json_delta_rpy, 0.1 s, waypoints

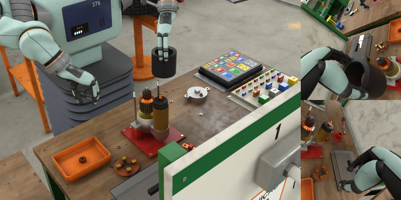R 446 -216 253, 0 0 -100, 76 65 0, 14, tips 12 21 105, 13 58 105, 5 37 62. L 415 72 283, 1 1 -100, -74 67 0, 69, tips 13 -1 105, 18 -82 105, 3 -83 105. Base. Camera 1133 -520 795, -64 48 -60, 62 79 -3

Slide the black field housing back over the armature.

{"right": {"position": {"x": -0.2, "y": -0.7, "z": -0.2}, "rotation": {"roll": 0.0, "pitch": 0.0, "yaw": 0.3}, "grip": 0.18, "thumb": {"thumb_x": 0.1, "thumb_y": 0.4, "thumb_z": 0.0}, "index": {"index_x": -0.1, "index_y": -0.1, "index_z": 0.0}, "middle": {"middle_x": -0.1, "middle_y": 0.4, "middle_z": -0.6}}, "left": {"position": {"x": 1.1, "y": -43.5, "z": 0.2}, "rotation": {"roll": -0.5, "pitch": 0.3, "yaw": 2.0}, "grip": 0.67, "thumb": {"thumb_x": 2.1, "thumb_y": -38.0, "thumb_z": -6.2}, "index": {"index_x": -1.3, "index_y": 25.1, "index_z": 0.1}, "middle": {"middle_x": 0.6, "middle_y": 13.3, "middle_z": -0.2}}, "base": {"forward": -0.2, "left": -0.1, "turn_left": 0.0}}
